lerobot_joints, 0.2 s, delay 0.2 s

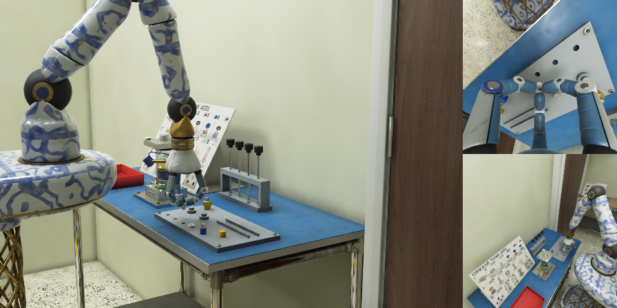R joints 28 34 6 133 -13 13 -34, 360 -123 49, 0 1 -100, 91 40 1, 12, tips 0 -14 133, 11 7 133, -12 7 133. Torso joints 582. Base. Camera -327 -1491 472, 51 84 -19, 85 -52 0
{"j1.pos": 28.0, "j2.pos": 34.3, "j3.pos": 5.9, "j4.pos": 133.5, "j5.pos": -13.2, "j6.pos": 12.6, "j7.pos": -34.1, "grip.pos": 8, "thumb_x.pos": 0.0, "thumb_y.pos": -14.4, "thumb_z.pos": 132.6, "index_x.pos": 11.0, "index_y.pos": 6.5, "index_z.pos": 133.0, "middle_x.pos": -12.4, "middle_y.pos": 6.6, "middle_z.pos": 132.7, "t1.pos": 581.6, "forward.pos": 0.0, "left.pos": 0.0, "turn_left.pos": 0.0}

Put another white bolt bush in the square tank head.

{"j1.pos": 20.2, "j2.pos": 21.6, "j3.pos": 8.9, "j4.pos": 133.3, "j5.pos": -6.7, "j6.pos": 25.5, "j7.pos": -23.3, "grip.pos": 0, "thumb_x.pos": 0.0, "thumb_y.pos": -7.3, "thumb_z.pos": 128.7, "index_x.pos": 2.0, "index_y.pos": 0.6, "index_z.pos": 126.0, "middle_x.pos": -2.3, "middle_y.pos": 1.8, "middle_z.pos": 125.8, "t1.pos": 581.6, "forward.pos": 0.0, "left.pos": 0.1, "turn_left.pos": 0.0}
